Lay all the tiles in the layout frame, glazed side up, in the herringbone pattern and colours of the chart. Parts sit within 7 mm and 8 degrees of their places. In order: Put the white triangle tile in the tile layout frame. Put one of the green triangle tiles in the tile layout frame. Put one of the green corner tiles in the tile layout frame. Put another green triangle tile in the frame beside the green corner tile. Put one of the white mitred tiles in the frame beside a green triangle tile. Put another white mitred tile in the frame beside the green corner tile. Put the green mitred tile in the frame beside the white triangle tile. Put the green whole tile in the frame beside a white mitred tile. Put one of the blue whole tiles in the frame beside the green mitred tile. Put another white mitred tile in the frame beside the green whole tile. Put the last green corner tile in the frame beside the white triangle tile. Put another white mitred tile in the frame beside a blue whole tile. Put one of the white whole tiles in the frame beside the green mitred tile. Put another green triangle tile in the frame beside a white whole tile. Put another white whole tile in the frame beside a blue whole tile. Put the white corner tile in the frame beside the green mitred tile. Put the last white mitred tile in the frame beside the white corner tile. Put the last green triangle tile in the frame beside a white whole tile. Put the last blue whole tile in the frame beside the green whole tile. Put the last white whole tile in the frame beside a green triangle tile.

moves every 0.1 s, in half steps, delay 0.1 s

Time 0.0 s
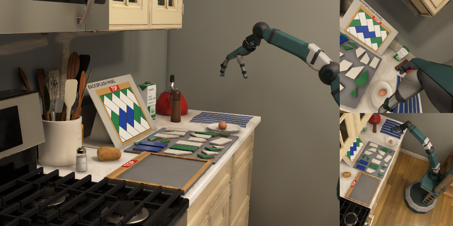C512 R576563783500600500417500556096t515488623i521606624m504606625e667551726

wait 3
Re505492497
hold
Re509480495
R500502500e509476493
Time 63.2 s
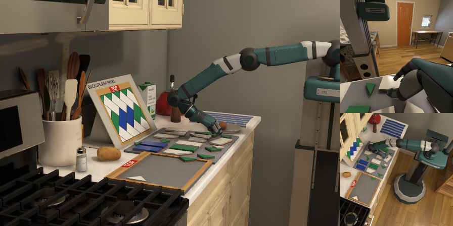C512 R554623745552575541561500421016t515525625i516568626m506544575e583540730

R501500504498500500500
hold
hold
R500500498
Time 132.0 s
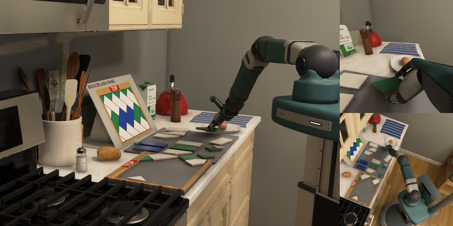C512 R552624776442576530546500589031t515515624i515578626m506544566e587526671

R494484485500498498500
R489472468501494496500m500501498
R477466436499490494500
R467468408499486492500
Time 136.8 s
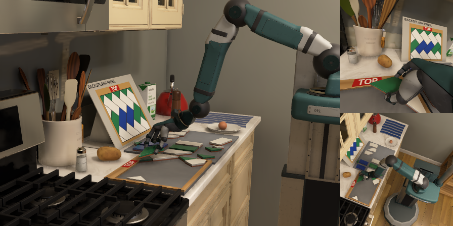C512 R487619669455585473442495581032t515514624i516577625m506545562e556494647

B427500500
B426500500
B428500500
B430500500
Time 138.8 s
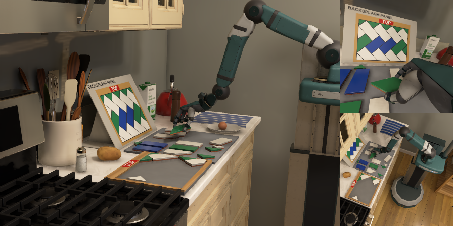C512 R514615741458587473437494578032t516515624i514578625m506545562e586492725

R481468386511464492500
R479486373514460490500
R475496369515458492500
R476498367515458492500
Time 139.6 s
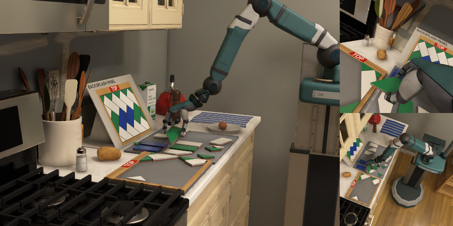C512 R506610690484596475405492531032t516515624i514578625m506545562e585485700

R478498365515460496500
R480498365515460496500
R482498364515460496500
R480498363514460498500
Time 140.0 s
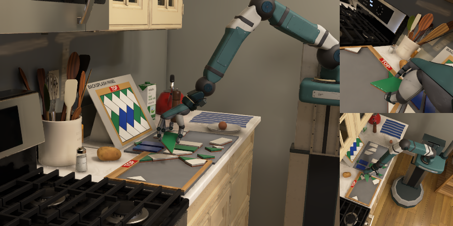C512 R502610663493598483400493500032t516515624i514578625m506545562e584488687

R480502363514462500500
R482504366514462500500
R484506366514464500500
R484506366514464500500t499511499
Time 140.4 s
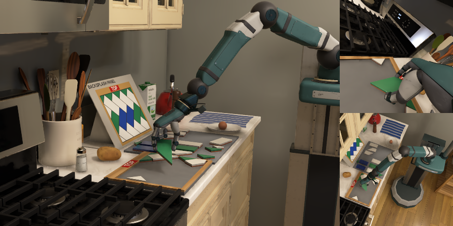C512 R497611636497600494404496472032t516515624i514578625m506545562e584496674

R483508370514466502500
R484510380512468502500
R488508405510476501500
R492506432506484503500
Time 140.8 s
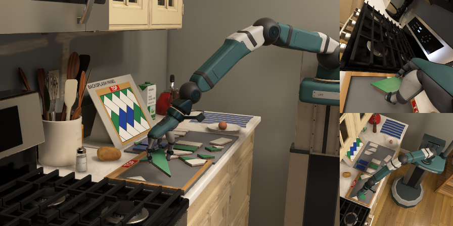C512 R494613611498600503414500449032t515515624i515577625m506545562e583510662

R496502463502492502500
hold
R500500498
hold
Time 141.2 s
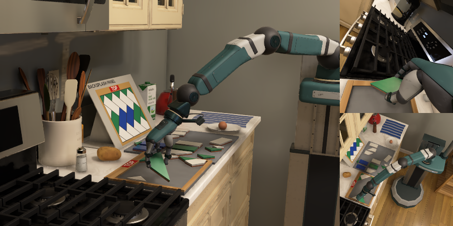C512 R493613604497600505417500445032t515515624i515577625m506545562e584518658

hold
hold
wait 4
R499502506500502500500
R499504510498504500500
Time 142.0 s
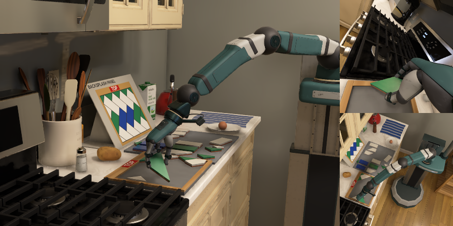C512 R493613604497600504417500445032t515515624i515577625m506545562e584517658

R499508508
R499512504
R500514502t502511499
R498512500
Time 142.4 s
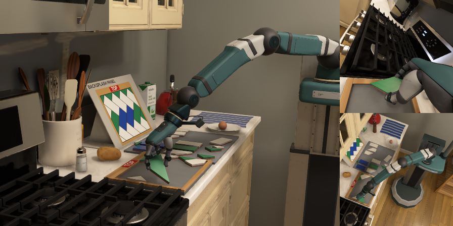C512 R493616605497600504416500446032t515515624i515577625m506545562e583518659

R500510500
R500508502
R497512508502500500500
R492516513
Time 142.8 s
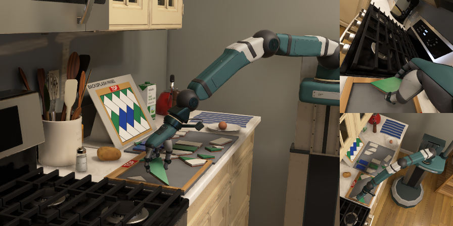C512 R492618606497600504416500446032t516514625i515577625m506545562e583520659

R492522515
R492524513502500502500
R494528511
R495524507
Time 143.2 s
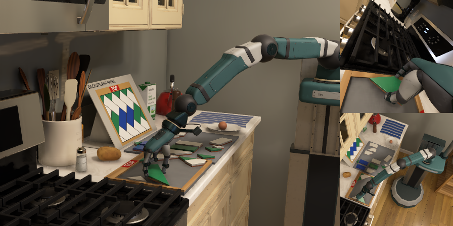C512 R491623608496600505416500446032t516514625i515577625m506545562e582524660

R497518506
hold
Rt500511498i502489498
hold
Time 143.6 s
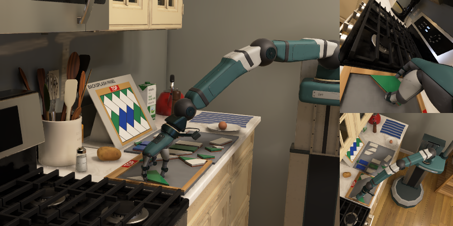C512 R490626609496600505416500446032t516514625i515577625m506545562e582528660

Rt499508499i501492499
Rt500503500i500497500
Rt500499500i499501500
Rt500497500i499503500
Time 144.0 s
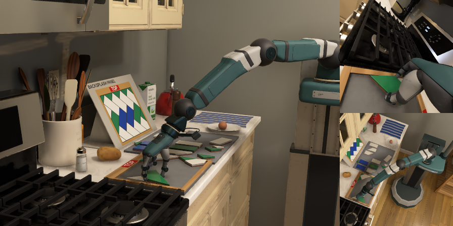C512 R490626609496600505416500446033t516514624i515578625m506545562e582528660

Rt500495500i499505500
Rt500497500i500505500m500500501
Rt500499500m500499506
Ri501501500m500499508
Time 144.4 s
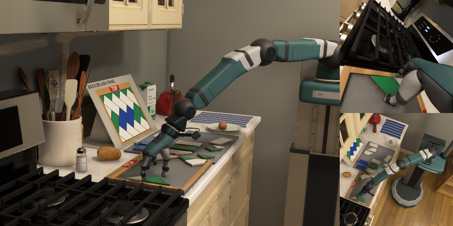C512 R490625609496600505416500446039t516510624i514583625m506544563e582528660

Rm500499507
Rm500500506
hold
hold
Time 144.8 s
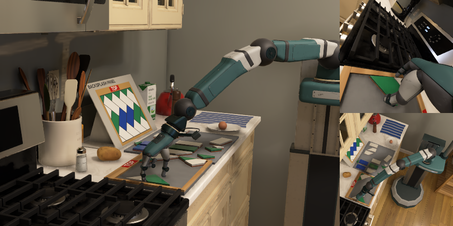C512 R490625609496600505416500446038t516510624i515583625m506543572e582528660

R500494500t500499500i500501500
R500488500m500500501
R500480498504494503500
R500476498507488509500
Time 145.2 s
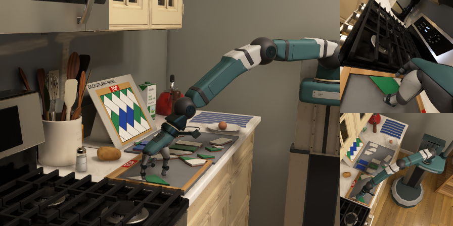C512 R490624609496600506416500446039t516510624i515584625m506543574e582527660

R498480498511476518500
R498488500516466525500
R498494500522460532500
R498500498523458534500
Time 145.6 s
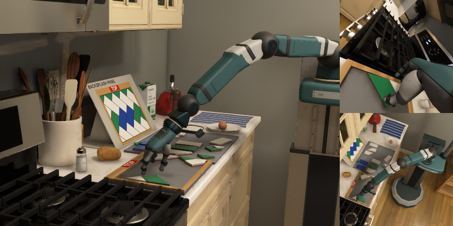C512 R489620609480597513428495430040t516509624i515584625m506543574e582521660

R498502498525460534500
R498506500527462536500
R498510500527464536500
R500514500525468534500
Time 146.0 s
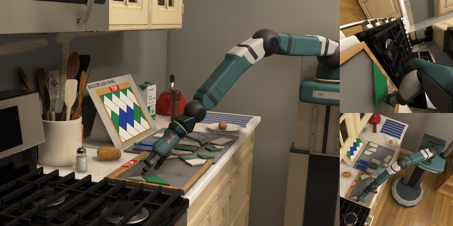C512 R487620609451585520454494412040t516509624i515584625m506543574e583519659

R500514500520474527500
R500512500515482520500
hold
R500502502504498503500
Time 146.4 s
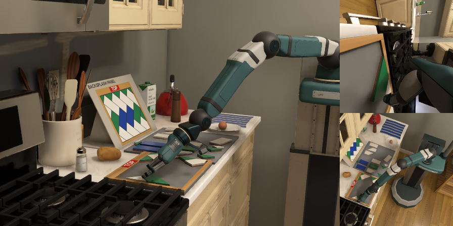C512 R487623609433571521470500405040t516509624i515584625m506543574e583521658

hold
R498500500500500500500
hold
R500500500
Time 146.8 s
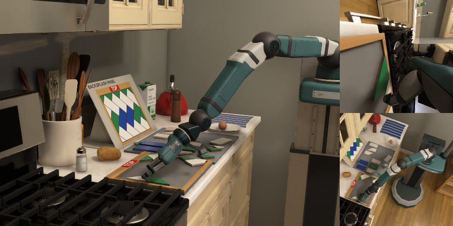C512 R486623609433571521470500405040t516509624i515584625m506543574e583522658

hold
B495500500
B486500499
B476500498
B466500497
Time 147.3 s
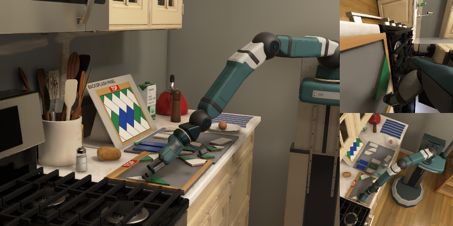C512 R487623611433571521470501405040t516509624i515584625m506543574e584522660

B457500497
B449500496
B443500495
B437500495
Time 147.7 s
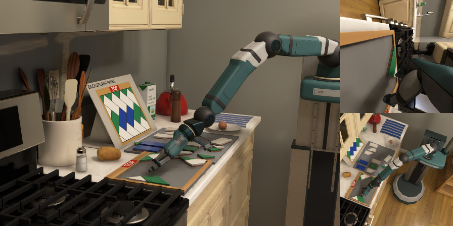C512 R492623629433571522469500405040t516509624i515584625m506543574e589522677

B433500495
B430501494
B429501494
B429500495
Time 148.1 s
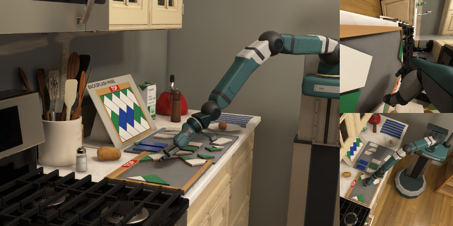C512 R500623658434571523468500405040t516509624i515584625m506543574e598522704

B432500497
B435500495
B440500495
B446500495
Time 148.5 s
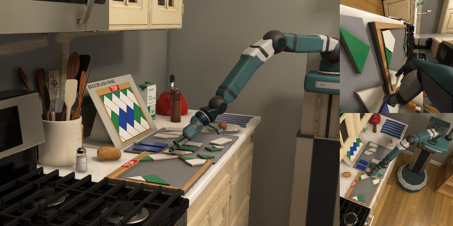C512 R510623688434571524466500406040t516509624i515584625m506543574e608522732

B454500496
B462500497
B472500498
B482500498
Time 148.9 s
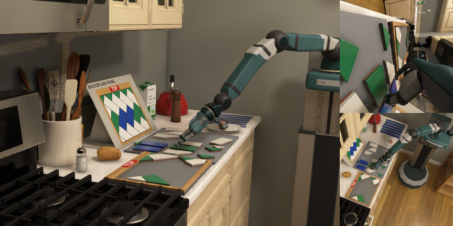C512 R516623708434571524465500406040t516509624i515584625m506543574e615522752

B492500499
hold
hold
hold
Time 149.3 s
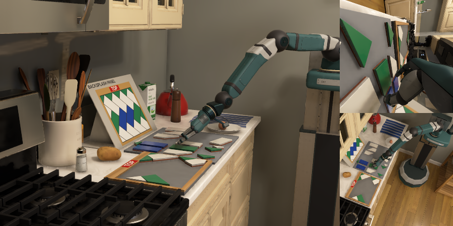C512 R517623713434571525465500406040t516509624i515584625m506543574e616522757

hold
hold
hold
hold
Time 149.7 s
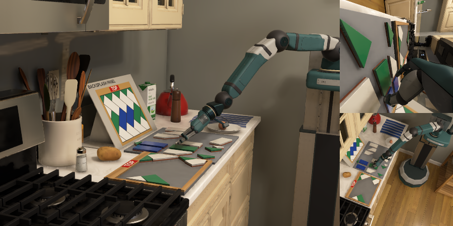C512 R517623713434571525465500406040t516509624i515584625m506543574e616522757

hold
hold
hold
R501506494
R501514490
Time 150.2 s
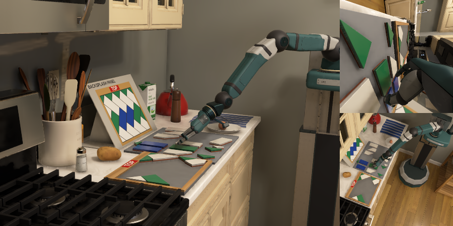C512 R517623713434571525465500406040t516509624i515584625m506543574e616522757

R505522491498500498500
R507522493
R505522495
R505520497
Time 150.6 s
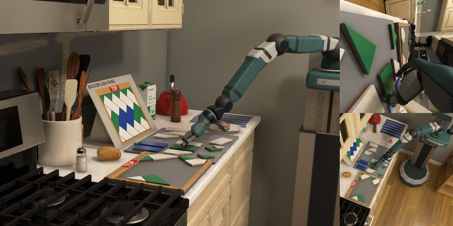C512 R518627711435572524465500406040t516509624i515584625m506543574e617525756

R504516499
R502508498
R500504500
hold
